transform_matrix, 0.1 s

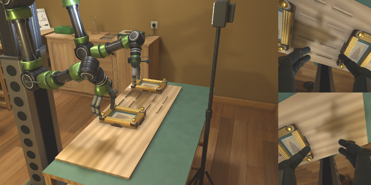R 451 -237 985, 0 0 -100, -38 -92 0, 70, tips 0 -44 146, 12 42 147, -12 43 147. L 487 142 984, 0 0 -100, 15 -99 0, 70, tips 0 44 145, 12 -43 146, -12 -43 147. Camera 888 -1212 1572, -25 87 -43, 96 27 -1
right matrix: 0.925 -0.380 -0.004 0.451 -0.380 -0.925 0.002 -0.237 -0.005 0.000 -1.000 0.985; gripper: 0.070; thumb: 0.000 -0.044 0.146; index: 0.012 0.042 0.147; middle: -0.012 0.043 0.147
left matrix: 0.989 0.151 -0.002 0.487 0.151 -0.988 -0.004 0.142 -0.002 0.004 -1.000 0.984; gripper: 0.070; thumb: 0.000 0.044 0.145; index: 0.012 -0.043 0.146; middle: -0.012 -0.043 0.147

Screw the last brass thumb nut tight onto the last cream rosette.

done
